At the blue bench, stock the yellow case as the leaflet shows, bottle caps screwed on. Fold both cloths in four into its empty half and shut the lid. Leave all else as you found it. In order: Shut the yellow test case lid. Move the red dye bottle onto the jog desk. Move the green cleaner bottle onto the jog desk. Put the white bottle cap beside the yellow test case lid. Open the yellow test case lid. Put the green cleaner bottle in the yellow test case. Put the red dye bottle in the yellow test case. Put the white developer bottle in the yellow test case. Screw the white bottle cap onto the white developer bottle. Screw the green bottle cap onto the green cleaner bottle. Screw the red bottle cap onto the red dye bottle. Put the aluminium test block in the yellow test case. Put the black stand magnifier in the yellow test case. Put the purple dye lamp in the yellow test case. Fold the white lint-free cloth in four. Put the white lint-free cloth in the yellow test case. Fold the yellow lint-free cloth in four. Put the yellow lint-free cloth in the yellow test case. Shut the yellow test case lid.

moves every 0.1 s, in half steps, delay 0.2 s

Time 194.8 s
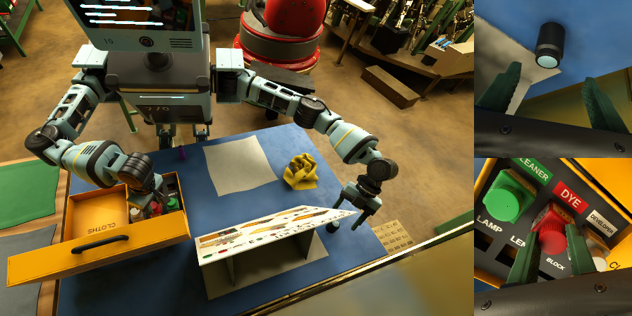C552 R439684337499600499444499417029e368641365 L598685326467585460577500436069e574640412

R499504497496578498500
R499504497496578498500
R499504497498578499500
R497504497498578499500
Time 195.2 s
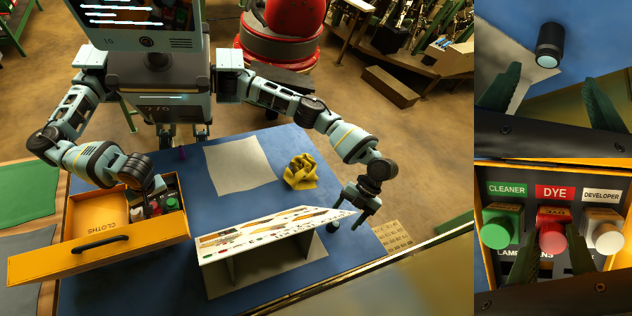C552 R439684337500600499411499455029e368642365 L598685326467585460577500436069e574640412

R497504497497578501500
R496502498497578501500
R498504499498580499500
R498504499500572500500
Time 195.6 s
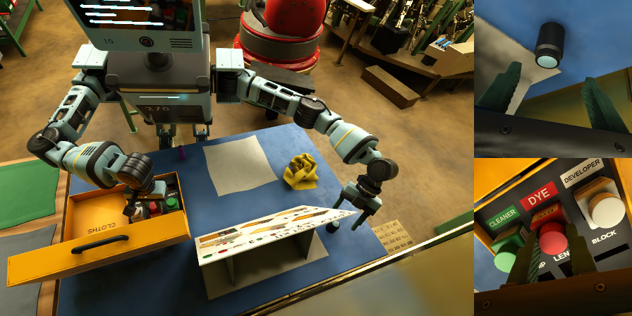C552 R439685337500600498402500520029e368644365 L599685326467585460577500436069e574640412

R498504499500552500500
R498504499499538502500
R498504499499532502500
R498504499500532500500
